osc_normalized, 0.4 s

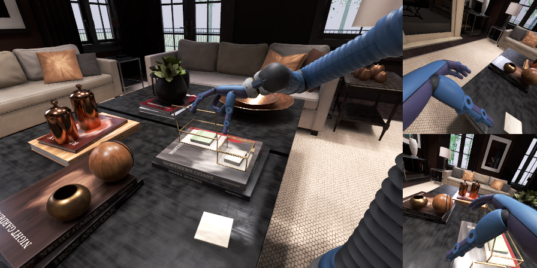R 611 -437 740, 59 10 -80, 53 -80 29, 116, tips 15 -27 139, 24 111 142, 6 111 142, -9 31 71. L 715 67 748, 12 -80 -58, -96 -25 14, 116, tips 15 27 139, 23 -111 142, 6 -111 142, -11 -111 137. Camera 804 132 1020, -24 -84 -48, -96 28 0

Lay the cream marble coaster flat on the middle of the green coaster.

[0.117, 0.475, -0.343, -0.117, 0.357, 0.175, -1.00, 0.000, 0.000, 0.000, 0.000, 0.000, 0.000, 0.000, 0.000, 0.000, 0.000, 0.000, 0.000, 0.000, 0.001, 0.000, 0.000, 0.000, 0.000, -1.00, 0.000, 0.000, 0.000, 0.000, 0.000, 0.000, 0.000, 0.000, 0.000, 0.000, 0.000, 0.000]
